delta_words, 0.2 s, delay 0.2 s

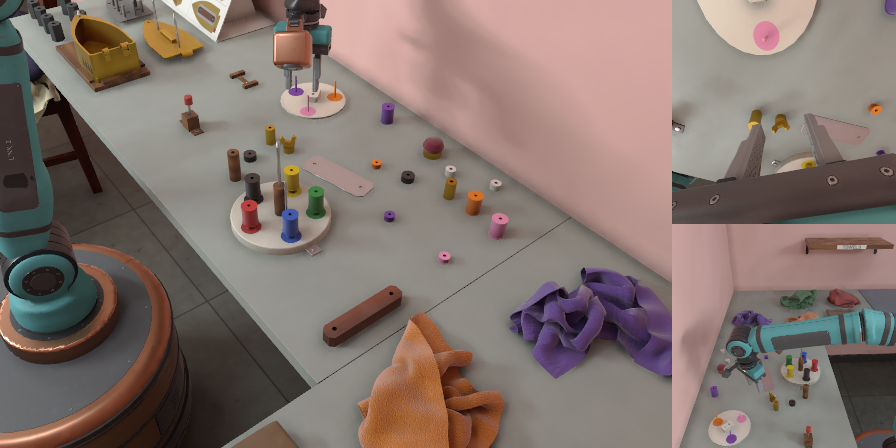R -53 692 1156, -2 98 -18, 99 0 -14, 46. Base. Camera 817, 2 69 73, 100 -3 0

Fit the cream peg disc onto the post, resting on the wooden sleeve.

R right 21 down 39 away 127 tipnear 3 cw 4 tipleft 1 B500500500
